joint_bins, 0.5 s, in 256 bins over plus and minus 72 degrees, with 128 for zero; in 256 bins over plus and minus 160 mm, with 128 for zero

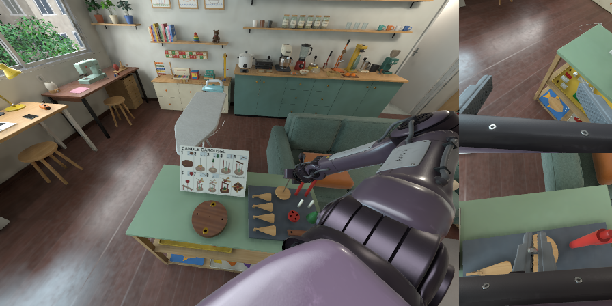R joints -18 98 -40 95 -5 -21 -47, 382 -614 204, 44 -38 -82, -66 -75 -1, 5. L joints -1 113 -110 140 74 1 -112, 240 396 347, 83 -2 -56, 7 -99 13, 110. Torso joints 916. Base. Head -34 43. Camera 136 -33 873, 60 -42 -69, -56 -83 1

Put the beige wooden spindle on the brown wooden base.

127 150 116 161 143 114 133 1 128 128 128 128 128 128 128 255 129 128 128 128 128 128
